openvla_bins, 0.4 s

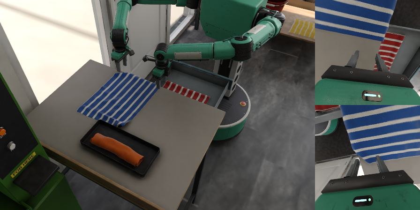R -207 -222 1608, -1 68 74, -50 63 -59, 52. L 21 -120 1517, -1 67 74, 51 -64 58, 52. Base. Camera 1941, 0 -66 -75

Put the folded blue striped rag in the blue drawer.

81 152 128 131 130 126 120 80 152 129 132 129 125 120 128 128 128
